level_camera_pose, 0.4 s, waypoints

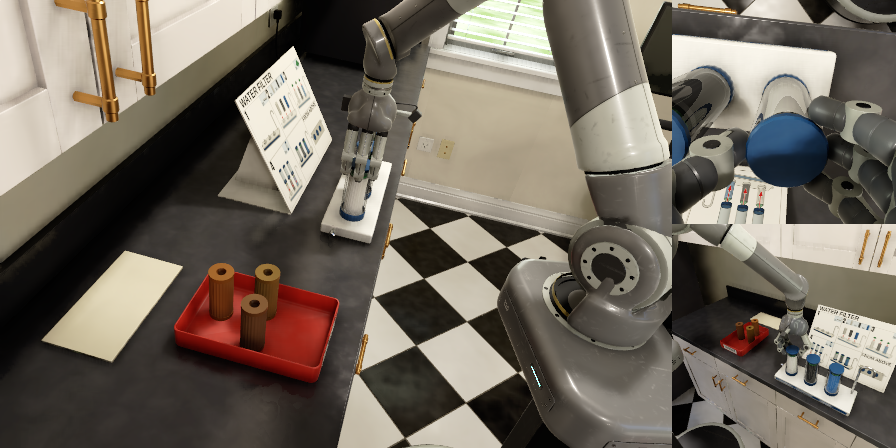R 136 558 969, 0 100 0, -17 0 -99, 53, tips 0 -37 175, 30 26 175, 0 40 178, -30 26 175. Camera 1640, 8 60 79, 99 -14 0
R534639492500600500483500401053t500500500i500500500m500500500r500500500

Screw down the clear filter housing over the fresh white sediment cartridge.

R534639491500600500417500444038t500526493i500494500m500478496r500494500
